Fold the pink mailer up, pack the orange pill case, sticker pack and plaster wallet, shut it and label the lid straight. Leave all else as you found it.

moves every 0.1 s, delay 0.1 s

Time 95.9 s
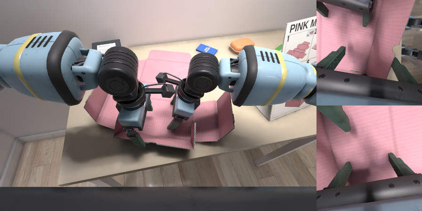C556 R513615314474596505516499599089e601555287 L493604298517598497485500401110e407544290 E500556

L502506518496500501500
L501518514496499501500
L501526510496499501500
L500529505496500501500
L500528502497500500500e504512500
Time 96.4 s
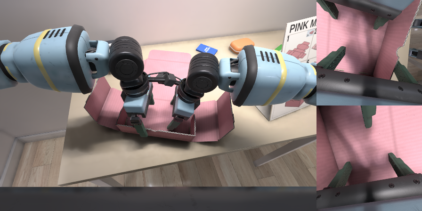C556 R513615314474596505516499599089e601555287 L494607305516598490485493401110e411547292 E500556

L500524501498500500500
L499519501
L499514501
hold
L499513501
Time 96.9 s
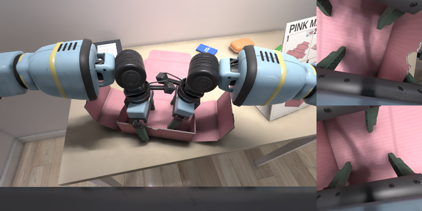C556 R513615314474596505516499599089e601555287 L494615306516598490485492401109e412551292 E500556

hold
R500516498
R500511499 L499516501
R500504500 L499518501
R504488502499499498500 L499519501
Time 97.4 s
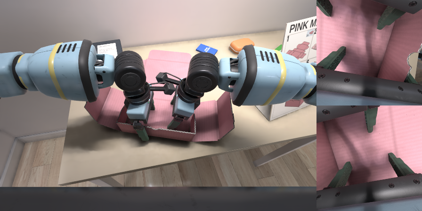C556 R514615314474596505516499599089e601555287 L494615306517598492485494401109e412551292 E500556

R509471506499499497500
R518461518498499494500
R527462529495499490500 L499518500
R535468539494499488500e492472506
R537477543493499488500e489477506
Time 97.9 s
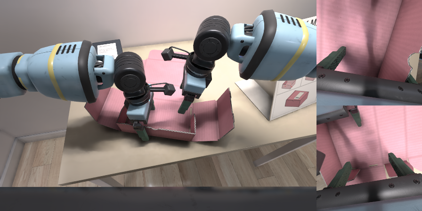C556 R523598322486599500515502599089e601546289 L494616306517598493485495401108e411551292 E500556

R531493535494500491500e489488505
R522508525496500493500
R512521515498500496500
R504530507
R500530503
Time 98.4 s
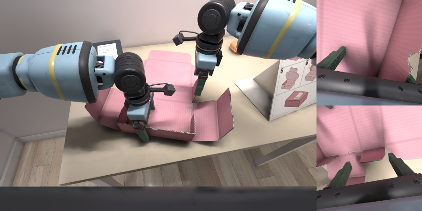C556 R535599335498600492515509599089e596542291 L494616306517598493485495401109e411551292 E500556

R500524503
R500514502
hold
hold
hold
hold
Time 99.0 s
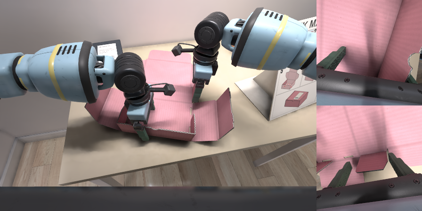C556 R535607335498600492515508599089e595547291 L494616306517598493485496401109e411551292 E500556

R500502503
R500503505
R501504505
R501503504
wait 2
R500501497
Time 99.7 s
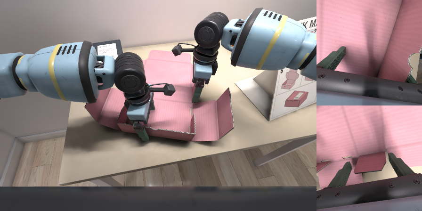C556 R535608336498600492515508599089e595547291 L494616306517598493485496401109e411551292 E500556

R500500493499501500500
R501496494498501500500
R499492493497500500500
R498489491495500501500
R498488488494500501500
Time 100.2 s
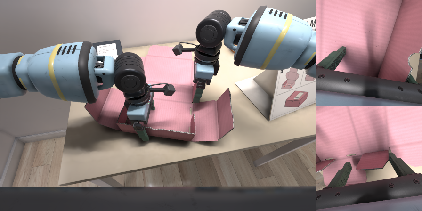C556 R535605333498600491516509598091e597546290 L494616306517598493485495401108e411551291 E500556

R497489485494500501500e502492500
R497490483494499500500
R497493480496499500500
R496495477498500500500
R496498476499500500500
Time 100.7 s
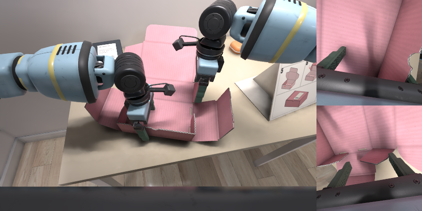C556 R534597326497599487516513598091e599542289 L494616306517598493485495401108e411551291 E500556

R497502476499500500500
R497505477501499500500
R497509479504499499500
R497511482504500499500
R498511485503500499500
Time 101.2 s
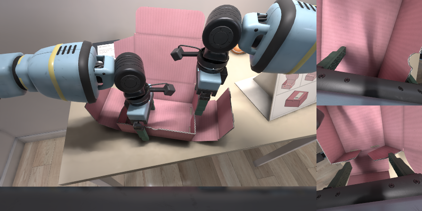C556 R532595314499600495516505599090e604541287 L494616306517598493485496401109e411551292 E500556

R499509492501500500500
hold
hold
hold
R500506500499500500478
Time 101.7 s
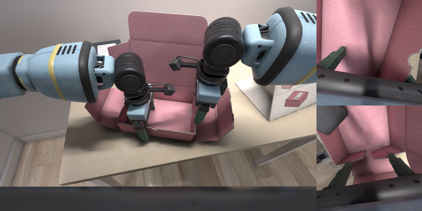C556 R532597310499600500516500599090e605541286 L494616306517598493485496401109e411551292 E500556

R499507500500500499500
R499509501
R499509501
R500511501e501501500
R500512501
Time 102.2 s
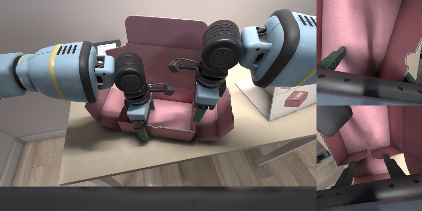C556 R531598309500600501516499599067e605542287 L494616306517598493485496401108e411551292 E500556

R500512501499500500500
hold
hold
L499512499
L499505499
L500492500
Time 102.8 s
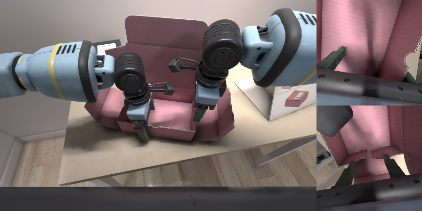C556 R531597309499600501516499599067e605541286 L494615306516598492485495401109e411551292 E500556

L500476500
L500456500497500500500e499476502
L499447501e497470501
L493448503499498500500e492472498
L485455505498494499500e485477494
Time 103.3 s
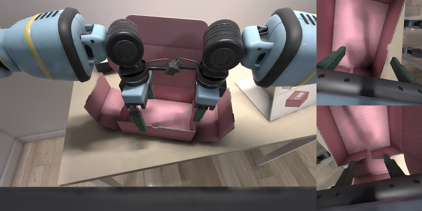C556 R531597309499600502516498599067e605540286 L494595306516598488486490402110e411542292 E500556

L471467510497486497500
L459477516497478495500
L452483518496475495500
L450485519496475495500
L451489518495474495500e460499470
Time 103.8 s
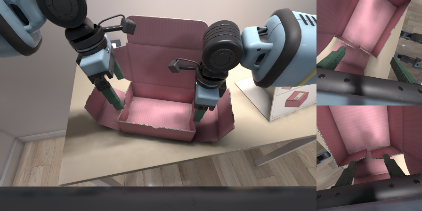C556 R531598309499600502516498599067e605541286 L474580312527596491519485403110e394536283 E500556

L454493517493473495500e468499473
L462498515489472495500e476503478
L468504513486472496500e484505484
L471507512484472496500e487506486
L471508512484471495500e487506485
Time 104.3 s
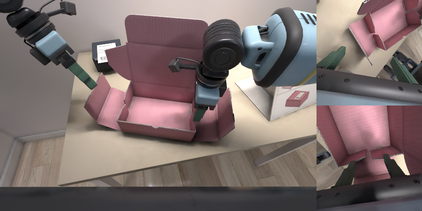C556 R531597309499600502516498599067e605541286 L451577320541591491562465430110e377536270 E500556

L471509512484471495500e488506486
L472508512485472495500
L476507511487476496500
L481505509490482497500
L490504506494490499500
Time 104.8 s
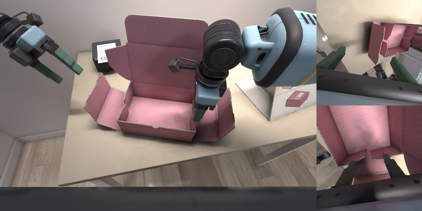C556 R531597309499600502516498599067e605540286 L436581325554584491581445481110e372539263 E500556

hold
hold
hold
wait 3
L501502501
hold
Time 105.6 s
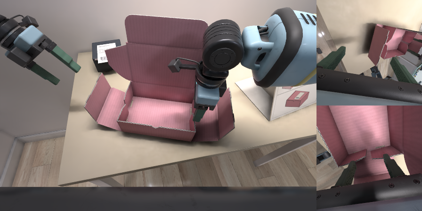C556 R531597309499600502516498599067e605540286 L435581326555583491582444487110e371540262 E500556

hold
hold
L503511501500500498460
L506522500499500496460
L509531499499500495460
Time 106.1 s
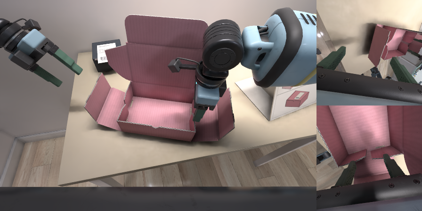C556 R531597309499600502516498599067e605540286 L436585325557582491581443487102e371541262 E500556

L512537500499500495474e502514501
L513540499499500494500e503515502
L513537499499499494500
L516527498499499494500
L521514498500500493500
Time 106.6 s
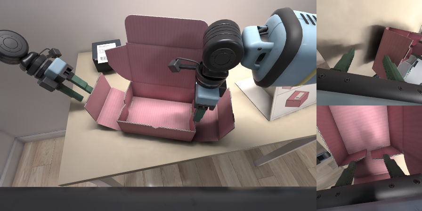C556 R531597309499600502516498599067e605540286 L443604324565575490574434489068e372549263 E500556

L526499498502500490500
L528489499505500488500
L529486500508501488500
L530486500510501490500
L531489500512501494500e500500500
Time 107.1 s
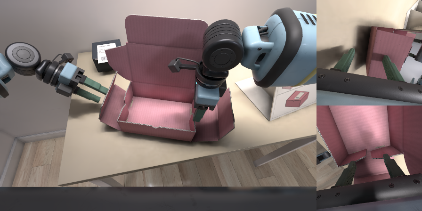C556 R531597309499600502516498599067e605540286 L457601323578562495560422481068e373555262 E500556

L530493499513500498500e501497502
L528496498513498503500e502494504
L526500496513497507500e502490505
L521505489513497508500
L515508483511497508500
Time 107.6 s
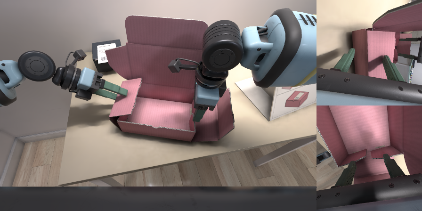C556 R531598309499600502516498599067e605541286 L473598321576564513563431464068e374553264 E500556

L508506488506497505500
L502503497502499501500
hold
hold
hold
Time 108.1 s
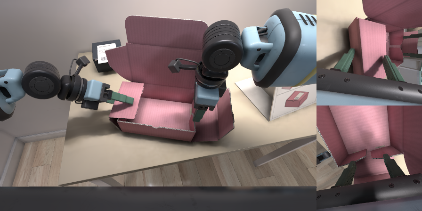C556 R531598309499600502516498599067e605541286 L475600317573566520567438460068e373551263 E500556

L503503503501497507478
L506505504502494513500
L507506504502493515500
L505507503502493516500
L503509503503492517497
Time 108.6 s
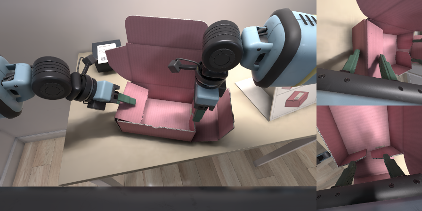C556 R531598309499600502516498599067e605541286 L478602317557577527581452465047e377548269 E500556

L502511503503492517500e523493522
L501512503502492517500
L500511503502492516500
L499513503503493516500
L497514504503493516500
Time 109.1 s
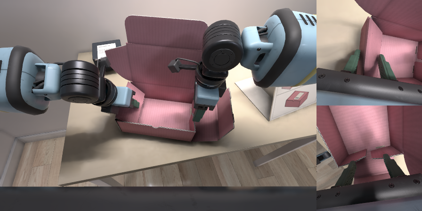C556 R531598309499600502516498599067e605541286 L478607318526589538595482477044e389545280 E500556

L493514504502494514503
L491513504501495510500
L493509503
hold
hold
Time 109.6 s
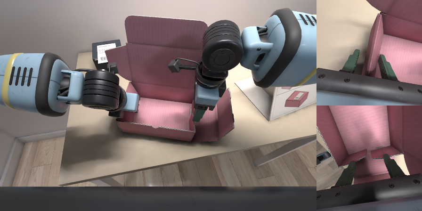C556 R531598309499600502516498599067e605541286 L475612319507590542599499484047e397545285 E500556

hold
hold
hold
L498504501499500501462
hold
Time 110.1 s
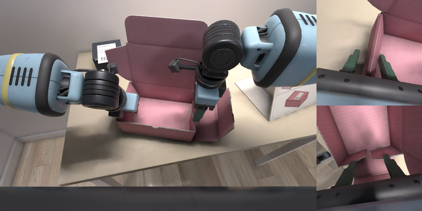C556 R531598309499600502516498599067e605541286 L475612319507590542599499484047e397545285 E500556

L498504502
L496502502
L496503502e499497500
L498503502
L498506501
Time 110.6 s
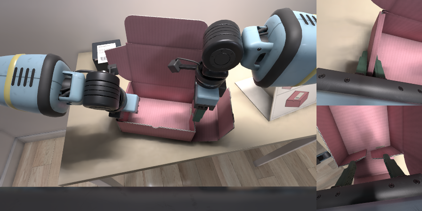C556 R531597309499600502516498599067e605540286 L475613319507591541599500485011e398545286 E500556

L498509501500500500497
L499513501
L499516501
L499518501
L499518501
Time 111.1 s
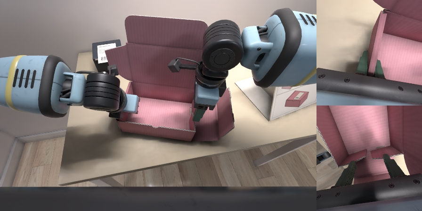C556 R531597309499600502516498599066e605541286 L475614320506590542599500485009e398546286 E500556

L499518501
hold
hold
hold
hold
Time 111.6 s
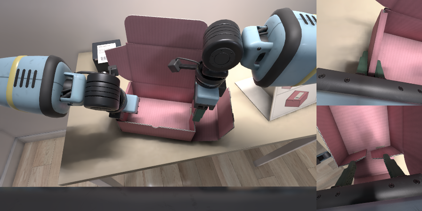C556 R531597309499600502516498599067e605541286 L475614320506591541599500485009e398546286 E500556

hold
L498517502
L498519502
hold
L497519502
L498520502
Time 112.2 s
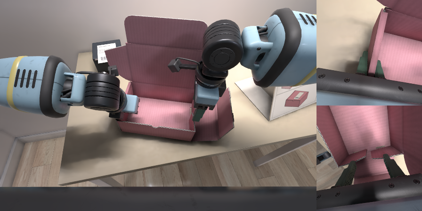C556 R531597309499600502516499599066e605541287 L475615320507591541599500485009e397546286 E500556

hold
hold
hold
hold
hold
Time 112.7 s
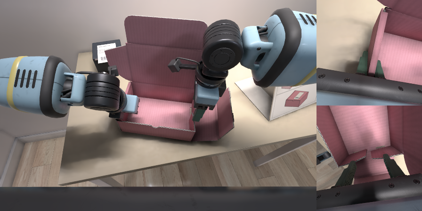C556 R531597309499600502516499599066e605541287 L475615320507591541599500485009e397546286 E500556

R501506501
R501498502
R502480502
R504463502500502501500
R509464499499512507500
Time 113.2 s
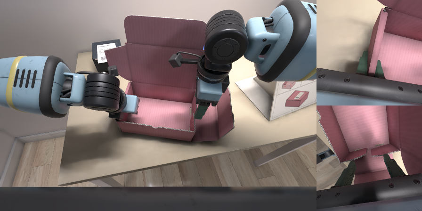C556 R531591309499600501516499599068e605539286 L475615319506591541599500485009e397546286 E500556

R515474496497522513500
R520481495496527516500e540497470
R522484495496529516500e540500466
R523487496496529515500e540505462
R525492497494529515500e536506460
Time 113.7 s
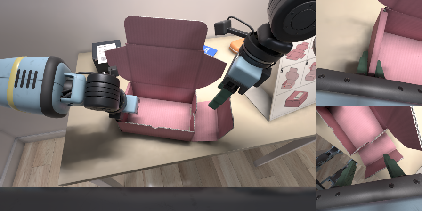C556 R541578305474597502556513582068e622536274 L475615319506591541599500485009e397546286 E500556

R527497499491529513500
R530502501488529510500
R531506502486528509500
R531508503486528510500
R531509504486529510500
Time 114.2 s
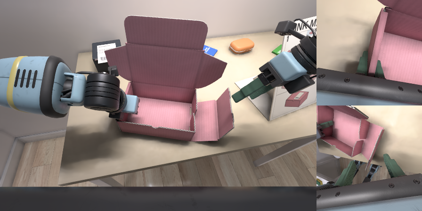C556 R558577304455589504584541536068e638539253 L475615319506591541599500485009e397546286 E500556

R530508504487528509500
R526507503489524507500
R520506503491518506500
R511504504495510503500
R503502503498503501500
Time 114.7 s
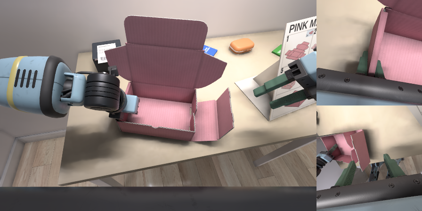C556 R572580305445583509582556488068e644541237 L475615319506591541599500485009e397546286 E500556

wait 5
R499501502
hold
hold
R496511503500500501500
R492522503500500503500
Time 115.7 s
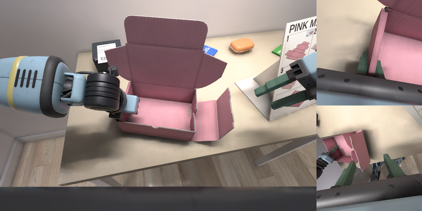C556 R572580305444583509582556487068e645541236 L475615319506591541599500485009e397546286 E500556

R489531503500500505500
R488537503501500506500
R487540503501500506500e498507505
R486539503501500506500e497508507
R483528505501501506500
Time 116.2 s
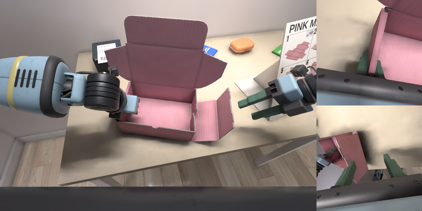C556 R566597306437577510576564488068e644545238 L475615319506591541599500485009e397546286 E500556

R479516505501501506500
R475500507504500508500
R472489508508499509500
R471485509511499509500
R470486510513499507500
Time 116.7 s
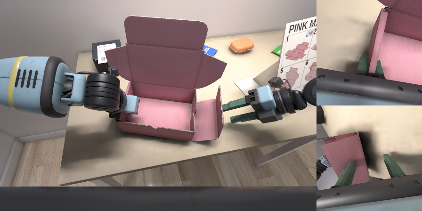C556 R554603308427567515567574494068e642550242 L475615320506591541599500485009e397546286 E500556

R470490510513500503500
R470493510513500499500
R473496507511501494500e492494520
R476498505509502491500e491491522
R478502500508502490500e490501519
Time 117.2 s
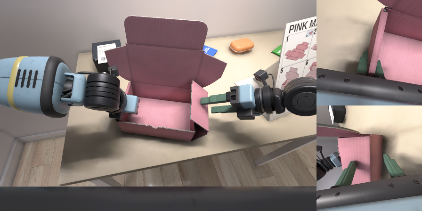C556 R538597312426560530565575512067e639550250 L475615320506591541599500485009e397546286 E500556

R480508492508503490500
R485508490506503491500
R492504496503502495500
R498503501501501499500
R500502502
